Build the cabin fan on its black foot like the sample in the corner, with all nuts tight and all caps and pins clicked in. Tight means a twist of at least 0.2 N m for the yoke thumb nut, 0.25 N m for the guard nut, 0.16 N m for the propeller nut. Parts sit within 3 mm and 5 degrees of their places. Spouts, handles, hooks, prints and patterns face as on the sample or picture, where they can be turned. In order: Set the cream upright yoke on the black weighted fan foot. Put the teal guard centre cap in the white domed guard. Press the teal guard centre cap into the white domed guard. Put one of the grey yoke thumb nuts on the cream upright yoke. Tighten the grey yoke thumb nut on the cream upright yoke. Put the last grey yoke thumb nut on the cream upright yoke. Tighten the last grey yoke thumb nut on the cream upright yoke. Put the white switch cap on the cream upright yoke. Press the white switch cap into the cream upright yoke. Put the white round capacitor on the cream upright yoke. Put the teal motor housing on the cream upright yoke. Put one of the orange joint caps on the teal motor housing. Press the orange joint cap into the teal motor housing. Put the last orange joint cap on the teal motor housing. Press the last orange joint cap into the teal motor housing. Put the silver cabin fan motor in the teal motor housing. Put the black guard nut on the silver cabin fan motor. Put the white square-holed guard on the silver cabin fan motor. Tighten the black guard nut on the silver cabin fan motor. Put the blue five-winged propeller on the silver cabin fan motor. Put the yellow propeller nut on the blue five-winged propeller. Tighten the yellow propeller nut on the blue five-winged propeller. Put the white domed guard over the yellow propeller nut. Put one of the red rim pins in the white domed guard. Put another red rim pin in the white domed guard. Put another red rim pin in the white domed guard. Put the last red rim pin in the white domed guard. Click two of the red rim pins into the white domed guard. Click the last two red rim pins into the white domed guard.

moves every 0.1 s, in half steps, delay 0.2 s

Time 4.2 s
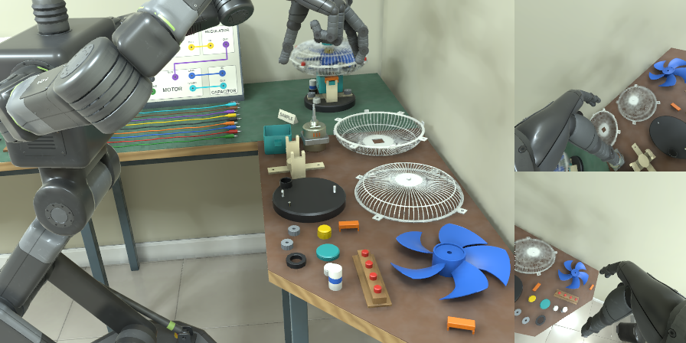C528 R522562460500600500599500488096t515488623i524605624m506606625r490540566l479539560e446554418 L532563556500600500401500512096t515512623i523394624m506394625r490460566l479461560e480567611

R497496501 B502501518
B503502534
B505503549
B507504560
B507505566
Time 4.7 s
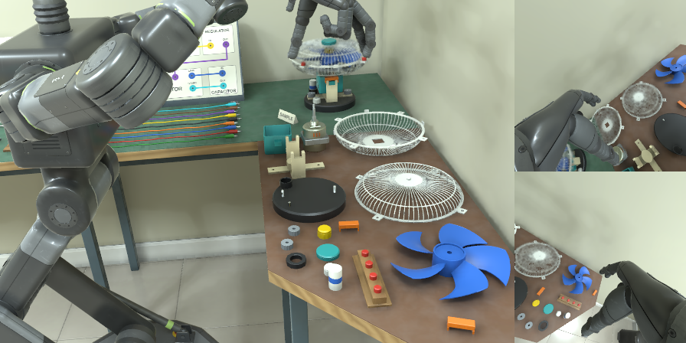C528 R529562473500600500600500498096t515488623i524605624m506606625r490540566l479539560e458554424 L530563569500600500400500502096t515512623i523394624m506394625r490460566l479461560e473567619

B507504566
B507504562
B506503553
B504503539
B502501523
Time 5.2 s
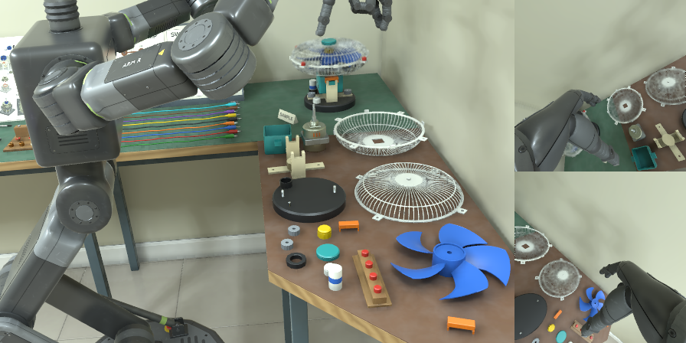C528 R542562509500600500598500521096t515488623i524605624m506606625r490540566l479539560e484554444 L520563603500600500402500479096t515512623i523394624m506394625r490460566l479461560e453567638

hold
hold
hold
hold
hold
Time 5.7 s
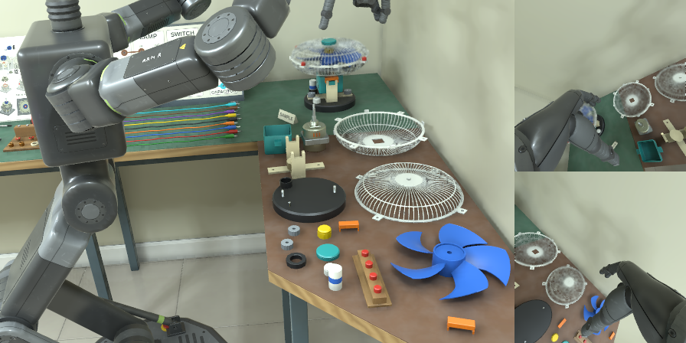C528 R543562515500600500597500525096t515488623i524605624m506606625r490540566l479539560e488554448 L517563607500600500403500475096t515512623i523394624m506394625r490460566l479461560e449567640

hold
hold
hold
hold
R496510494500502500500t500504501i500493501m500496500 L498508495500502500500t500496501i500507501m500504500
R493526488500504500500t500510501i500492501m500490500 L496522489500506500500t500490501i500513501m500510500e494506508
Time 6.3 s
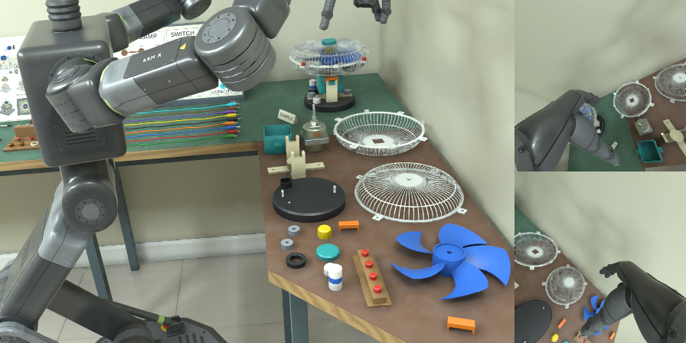C528 R543562515500600500597500525096t515488623i524605624m506606625r490540566l479539560e488554448 L518563608500600500403500475096t515512623i523394624m506394625r490460566l479461560e449567640

R488552479500508500500t500508501i500493500m500489500 L497546479500512500500t500492501i501507500m500512500e482510520
R483572470500512500500t500506500i500495500m500495500 L497564470500516500500t500494500i501504500m500505500e476518526
R480590462500516500500t500502500i500499500 L496582463500520500500t500495500i500502500m500504500e483534521
R480600457500518500500t500513501i500494501m500494500r500500498l500500499 L496594458500522500500t500486501i499508501m500506500r500500499l500500499e490552515
R478600458500518500500t500501500i500499500m500498500r499500500l501500500 L496594456498524499500t500498500i500502500m500502500r499500500l501500500
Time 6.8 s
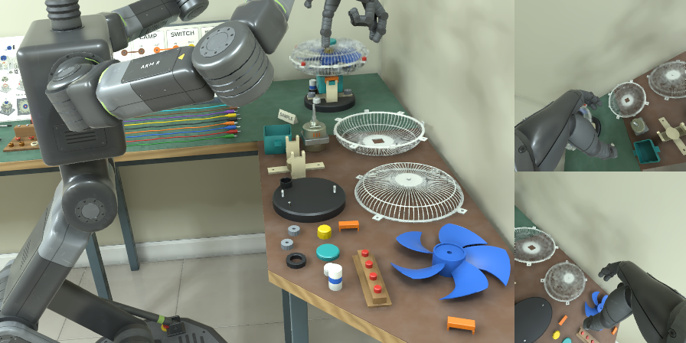C528 R541575510500600500598500518083t515498624i524595625m506596625r490540566l479539560e486562439 L517574603500600500401500484082t515502624i524406625m506405625r490460566l479461560e446571645

R478606458499516502500t500499500r500500501 L495600455498524499500i500499500
R479600459500516500500r500500501 L496594458498524499500m500499500
R478600458500518500500 L496596458500524500500
R478602458500518500500 L496596458500524500500r501500500
R479602459500516500500 L496594458500524500500
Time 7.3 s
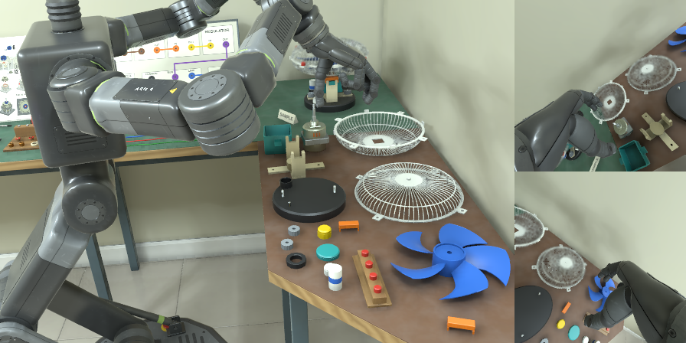C528 R536602499500600500600500503079t515500625i524594625m506594625r490540566l479539560e479574426 L517600591500600500400500506076t515499624i524408626m506408625r489460566l479461560e444587647

R479602459500516500500 L496596458500522500500
R479602459500518500500 L496598458498522499500
R481602460500518500500 L495596460498524499500
R480600462500518500500 L496594463500524500500
R479602461500518500500e480524486 L497590465500522500500
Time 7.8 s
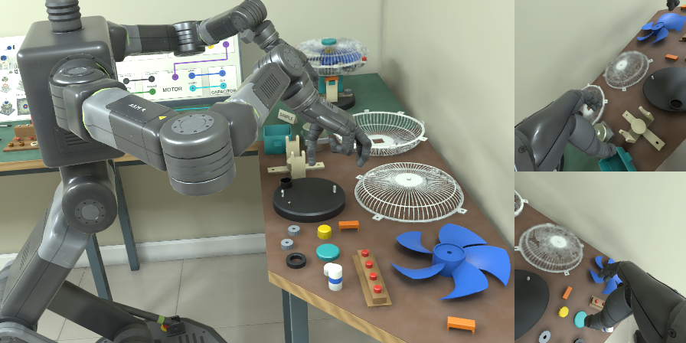C528 R530629488500600500599500487079t515500625i524594625m506594625r490540566l479539560e472584418 L516626580500600500404500527076t515499624i523408626m506408625r491460566l479461560e443601644

R480602462498516499500e485522490 L496578471500518500500
R483596465498516499500 L496556480499514497500
R483586470500514500500 L496534489499508497500
R487560481500510500500 L499514497
R492538489500506500500 L497504501500502500500
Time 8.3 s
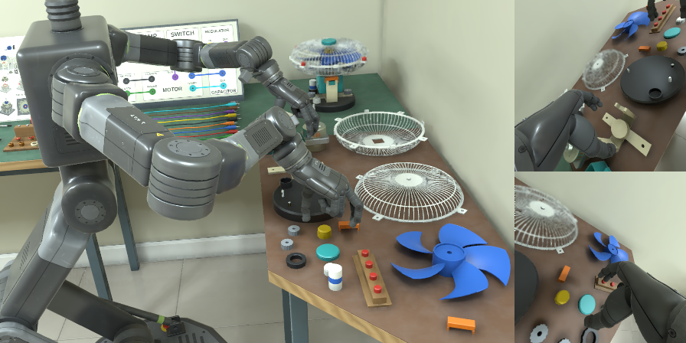C528 R526656478500600500596500472079t515500625i524594625m506594625r490540566l479539560e467591415 L515646572500600500409500542076t515499624i523408626m506408625r491460566l479461560e441610642

R496516498
hold
hold
hold
hold
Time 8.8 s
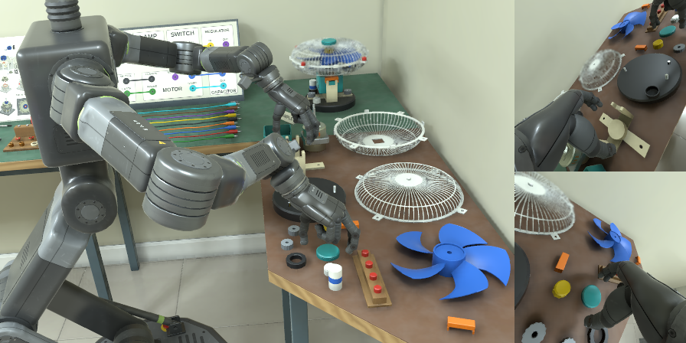C528 R525664476500600500595500468079t515500625i524594625m506594625r490540566l479539560e467592415 L515647572500600500410500544076t515499624i523408626m506408625r491460566l479461560e441610641

L497496501
R496494503 L496494503
hold
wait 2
L497506501t500495500i500504500m500505500
L497520501
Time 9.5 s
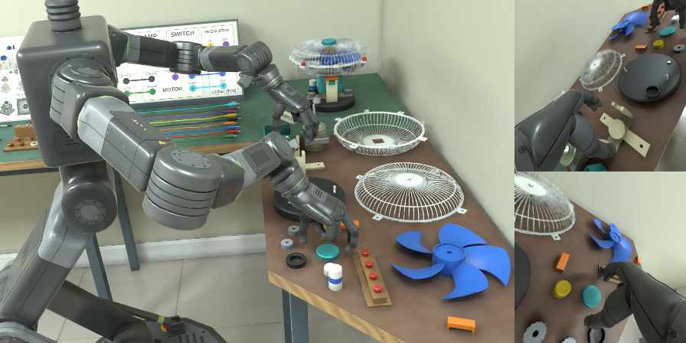C528 R525663476500600500595500468079t515500625i524594625m506594625r490540566l479539560e467592415 L515647572500600500410500544076t515499624i523408626m506408625r491460566l479461560e441610642

L497540501t500495500i500504500m500505500
L499556502t500495500i500504500m500505500
L498564504t500495500i500504500m500505500
L498562504t500495500i500504500m501505500
L498546504500498500500t500495500i500504500m501505500
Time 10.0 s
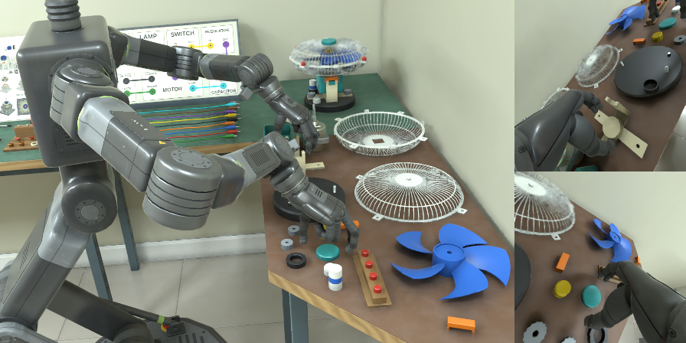C528 R525663476500600500595500468079t515500625i524594625m506594625r490540566l479539560e467592415 L515658572500600500410500544061t515491624i523414626m506416625r491460566l479461560e439615640

L497528501t500496500i500504500m500505500
L499512502t500496500i500505500m500505500
Lt500496500i500505500m500505500
Lt500496500i500505500m500505500
Lt500496500i500505500m500505500
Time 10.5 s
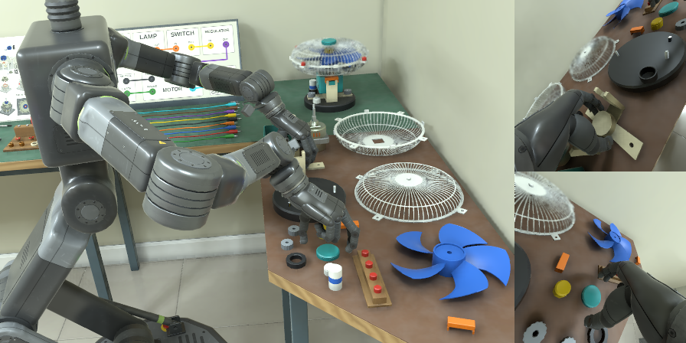C528 R525663476500600500595500468079t515500625i524594625m506594625r490540566l479539560e467592415 L515666573500600500410500543047t515485624i523421626m506423625r491460566l479461560e438618639

Lt500501500i500505500m500501500
Li500502500
Lt500489498i500504499m500506498r500500499l500500499
Lt501476496i499509498m499511497r500500497l500500497
R497496501 Lt502469492i499513497m499514495
L497490501t502471493r500500497l501500497
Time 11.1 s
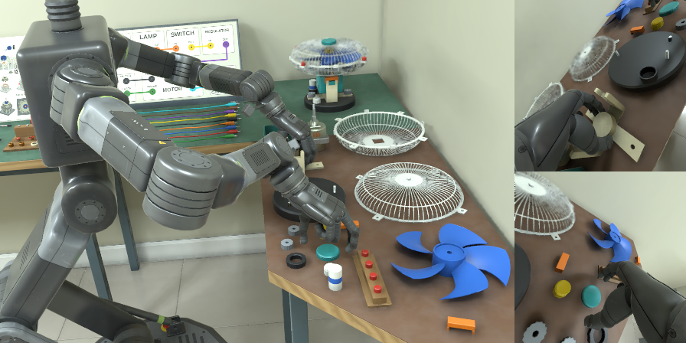C528 R525663476500600500595500468079t515500625i524594625m506594625r490540566l479539560e467592415 L515666573500600500410500543042t515483624i524426625m506427625r491460566l479461559e438618639

L497480501t502471492i499515497m500516495r499500497
L499464488l500500498
L502448468500502500500r500500497l500500498
L506440441500504500500
L511444421m500515495r500499497l500499498
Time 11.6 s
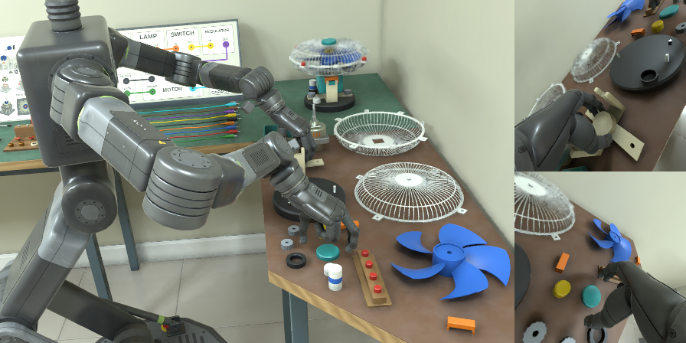C528 R524663476500600500595500468079t515500625i524594625m506594625r490540566l479539560e467592415 L515661571500600500410500543040t515482624i524427625m506427625r490460561l479461555e440616638

L511454408500502500500e558484443
R497498501 L511462401500504500500
L512470400r500499498l500499498
L513480398
L510494405498502499500
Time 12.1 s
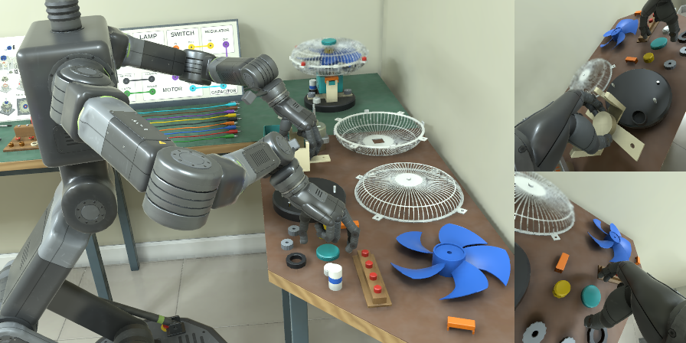C528 R525663476500600500595500468079t515500625i524594625m506594625r490540566l479539560e467592415 L518649548499600500411499546040t515482624i525427625m507427625r490459558l479460553e454613623

L508512422t503471492r499499499l500499499
L504522449501502498500
L500526478
L497520496
hold
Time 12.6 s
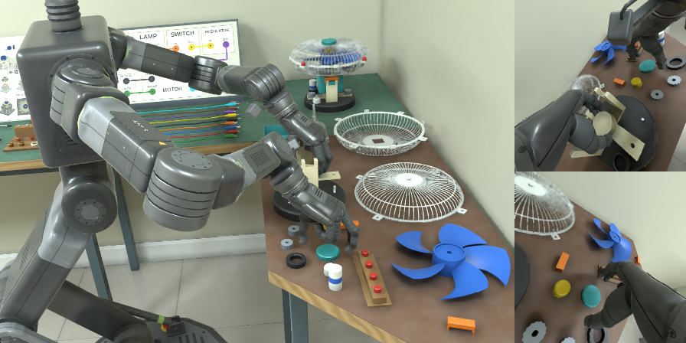C528 R524663476500600500595500468079t515500625i524594625m506594625r490540566l479539560e467592416 L520651528500600501412499547040t516482624i525426625m507427625r490458556l478458551e459615608

L499498502
hold
hold
hold
L499498502497502501500
L501502503497504501500
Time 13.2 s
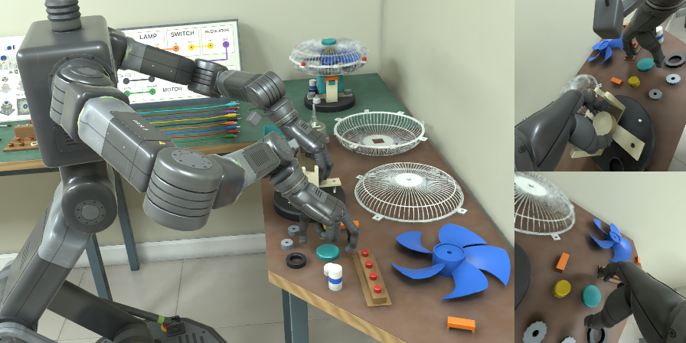C528 R524663476500600500595500468079t515500625i524594625m506594625r490540566l479539560e467592415 L520654528500600500412500547040t516482624i525426625m507427625r490458556l478458551e459616608

L500506504
L497508501500502500500
L497508501
L497508501
L497508501
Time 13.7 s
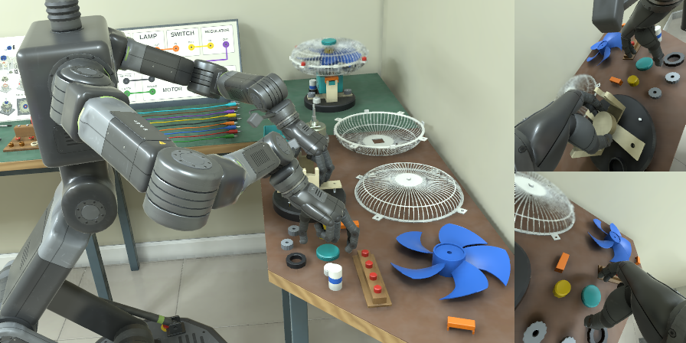C528 R524663476500600500595500468079t515500625i524594625m506594625r490540566l479539560e467592415 L521656528499600500413500549040t516482624i525426625m507427625r490458556l478458551e459616608

L497510501
L497510501e500498500
L497508501
L499506502
L497506501i497515496r500499500
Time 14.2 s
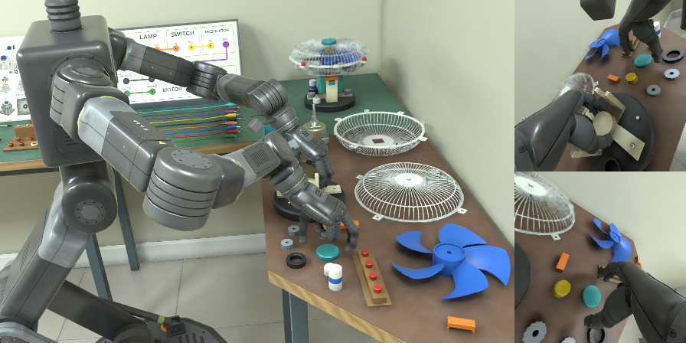C528 R524663476500600500595500468079t515500625i524594625m506594625r490540566l479539560e467592416 L520659528499600500413500549040t516482624i525426625m507427625r490458556l478458551e458617608

L497500501
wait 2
Lt501483497i499508499m500508498
Lt500498500i500501500m500501500
Lt500501500i500499500m500499500
L497496501t500501500i500499500m500499500
L497486501t500501500i500498500m500498500
L497470501t500502500i500498500m500498500
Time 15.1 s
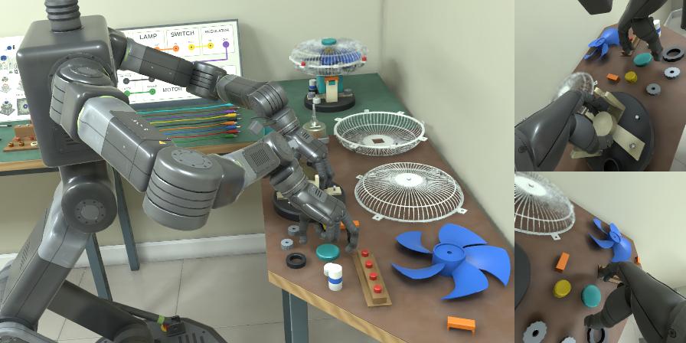C528 R524663476500600500595500468079t515500625i524594625m506594625r490540566l479539560e467592416 L520660528499600500413499549044t516484625i524424626m506425626r490457556l478458550e458617608

L499444502t500507500i500493500m500492500r500501502l500501501
L497424501t499507500i500493500r500500504l501502505
L498408499t499504500r500501504l500501504
L499410502496504498500r500502506l501501505
L509430513484518486500t500499500l500500503
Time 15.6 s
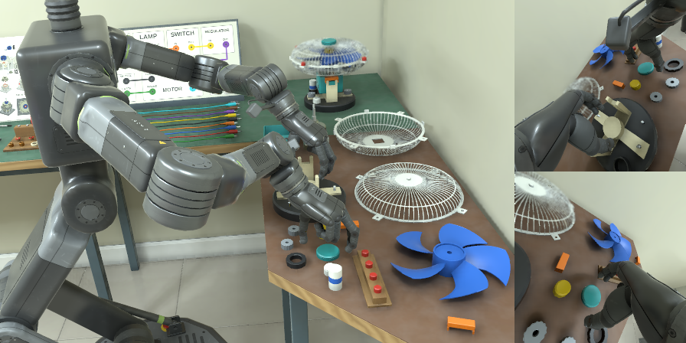C528 R524663476500600500595500468079t515500625i524594625m506594625r490540566l479539560e467592416 L520645528499600499413500549059t515491625i524417626m506417626r490458560l478460554e461611608

L518460526473534474500r500500503
L527484537465544466500r500500502l500500502
L534494540463548462500r500500502e456532561
L533504538463542465500e464522547
L531508532468534469500
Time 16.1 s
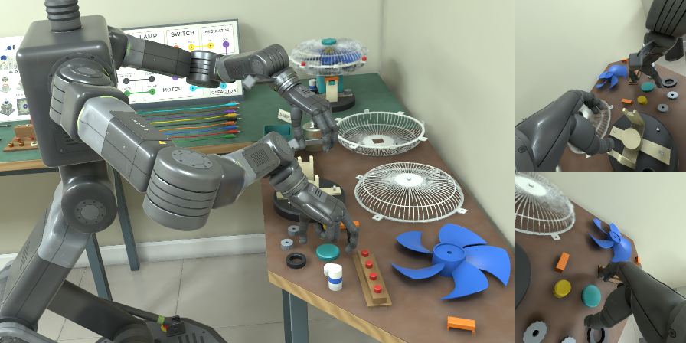C528 R524663477500600500595500469079t515500625i524594625m506594625r490540566l479539560e467592416 L527635533517595473435531569058t515490625i524416626m506417626r490459565l478460558e454614621

L528510529473530472500l501501501
L520526523478526476500
L511546514483522481500
L503566508488514488500
L499576502e488536470
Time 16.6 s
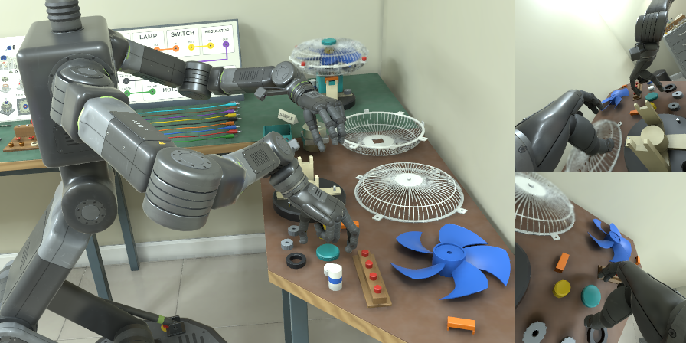C528 R524663476500600500595500468079t515500625i524594625m506594625r490540566l479539560e467592415 L534640538526581447463559572058t515490625i524416626m506417626r490460566l479461560e449624620

L496562500e492518483
L497542501
L497520501
hold
L497498501
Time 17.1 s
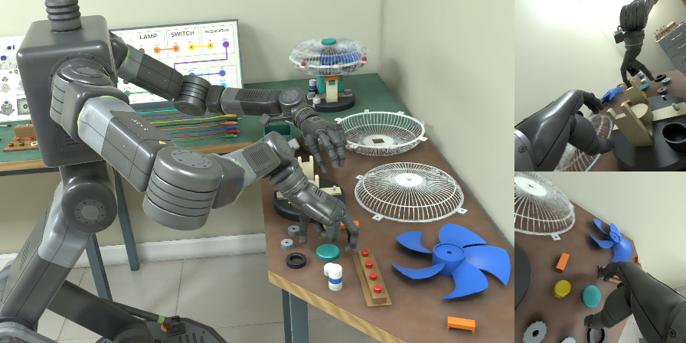C528 R524663476500600500595500468079t515500625i524594625m506594625r490540566l479539560e467592415 L535654538526579444466562571058t515490625i524416626m506417626r490460566l479461560e446630615

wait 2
Rt500503500i500495500m500496500
R499500502t500504500m500495500
R499504502500502500500i500495500m500495500
R499506502t500503500i500495500m500495500
R499508502t500504500i500495500m500495500
R499508502498500499500i500495500m500495500
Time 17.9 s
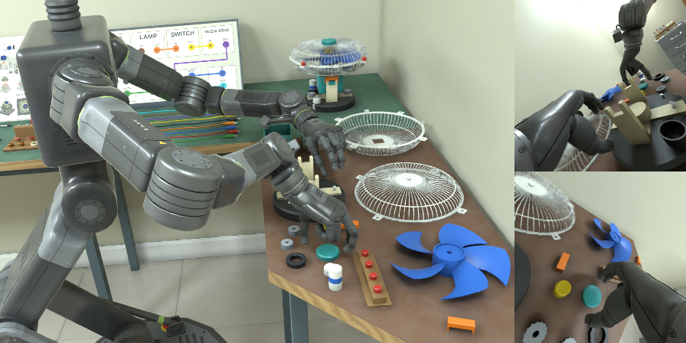C528 R525664476500600500595500468070t515504625i524588625m506589625r490540566l479539560e468593416 L534654538526579444466562571058t515490625i524416626m506417626r490460566l479461560e446630615

R499508502t500504500i500495500m500495500
R498508504t500503500i500495500m500495500
R498508504t500504500i500495500m500495500
R499508502t500504500i500495500m500495500
R497510501t500504500i500495500m500495500
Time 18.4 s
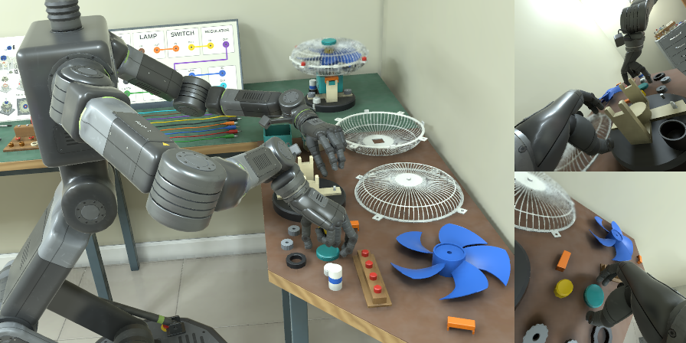C528 R525667477500600500595500468056t515509625i524580625m506581625r490540566l479539560e468594417 L534654538526579444466562571058t515490625i524416626m506417626r490460566l479461560e446630615

R497510501t500504500i500495500m500495500
R497504501t500504500i500495500m500495500
R498498499t500505500i500495500m500495500
Rt500505500i500495500m500495500
Rt500502500i500499500m500499500
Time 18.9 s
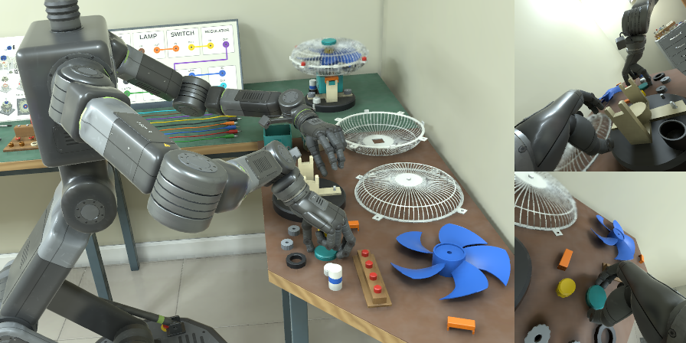C528 R525668477500600500595500468045t515513625i524573625m506573625r490540566l479539560e468594417 L534654538526579444466562571058t515490625i524416626m506417626r490460566l479461560e446630615

R497498501t500506499i500499499m500499499r500500498l500500499
Rr500500497l500500497
Rt500507499i500497499m500497499r500500497
Rt501510499i499495500m500494499r500500497l500500497
Rt501513498i499493499m500493498r500500497
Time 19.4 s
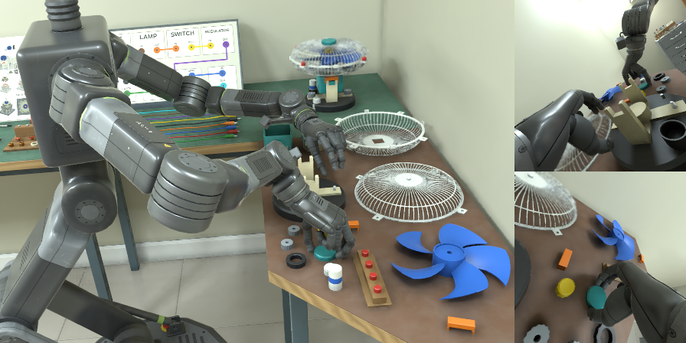C528 R525668477500600500595500468043t515514624i524572625m506572625r490540564l479539558e468595417 L534654538526579444466562571058t515490625i524416626m506417626r490460566l479461560e446630615

Rr500500497l501501498
Rr500500497l501501498
Rt501513499l500501498
Rr500501497l500500498
hold
R497496501l500501498
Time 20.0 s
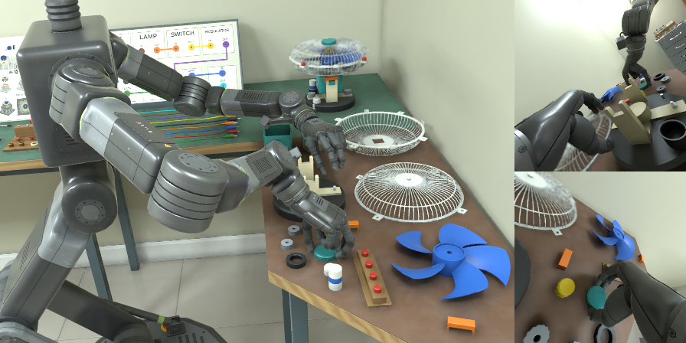C528 R525668477500600500595500468042t515515624i524571625m506571625r490540559l479540554e468594417 L534654538526579444466562571058t515490625i524416626m506417626r490460566l479461560e446630615

R497486501
R500474504r499501499
R516462518500496500500
R531456537500492500500
R549454554500488500500r500502499
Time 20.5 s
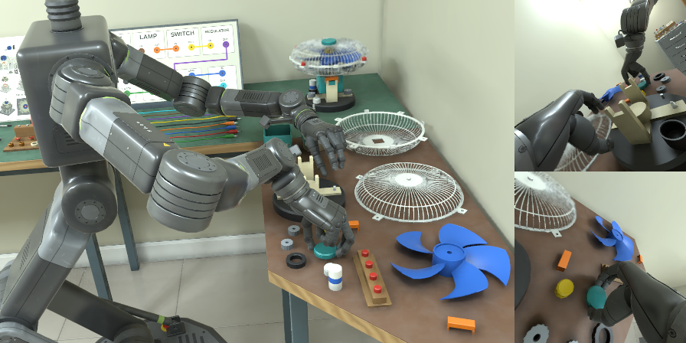C528 R525665477500600500595500468042t515514624i524571625m506571625r490541557l478541551e469593417 L534654538526579444466562571058t515490625i524416626m506417626r490460566l479461560e446630615

R561458567500488500500
R567464574500488500500
R569470575500488500500
R569474575501488498500
R567476574501488498500
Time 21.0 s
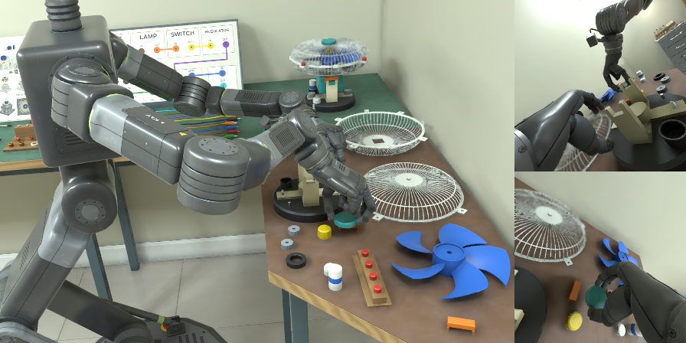C528 R541656492499600500598500478042t515514624i524571625m506571625r490543556l478541551e481593430 L535654538526579444466562571058t515490625i524416626m506417626r490460566l479461560e446630615

R567480574501486498500
R570482575501486498500
R572486576499488497500
R570488577498488499500
R568494576500488500500
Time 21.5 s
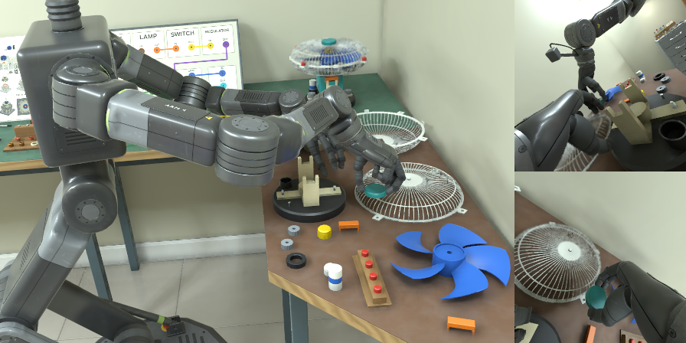C528 R560651511500600500599500490042t515515624i524571625m506571625r490543556l478541551e492593450 L534654538526579444466562571058t515490625i524416626m506417626r490460566l479461560e446630615

R567500574501488498500
R557510562502488496500
R546520548501490498500
R526524525
R508524511
